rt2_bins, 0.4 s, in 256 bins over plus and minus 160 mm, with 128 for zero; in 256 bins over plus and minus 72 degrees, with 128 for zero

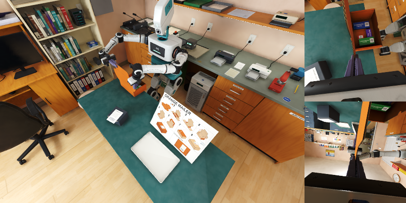R 581 -67 270, 2 100 0, -100 2 3, 2. L 582 164 164, -4 -36 -93, -100 3 4, 2. Base. Camera 1013 851 920, -43 -47 -77, -72 69 -2

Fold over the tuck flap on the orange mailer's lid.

0 112 128 123 127 86 128 254 128 128 127 128 128 128 255 128 128 128
